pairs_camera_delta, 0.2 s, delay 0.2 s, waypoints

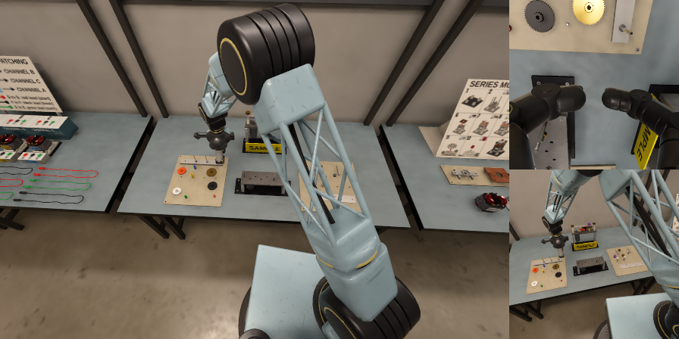R -149 -68 988, 0 52 85, 5 -85 52, 15, tips 0 -21 158, 30 124 157, 0 18 160, -30 123 158. Base. Camera 1791, 0 -57 -82

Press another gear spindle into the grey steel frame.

position x=-90 y=-13 z=+33 rotation rx=+0.3 ry=-0.5 rz=+0.5 grip=-1 thumb thumb_x=+0 thumb_y=+0 thumb_z=+0 index index_x=+0 index_y=+0 index_z=+0 middle middle_x=+0 middle_y=+0 middle_z=+0 ring ring_x=+0 ring_y=+3 ring_z=-2 | base forward=+0 left=+0 turn_left=+0.0
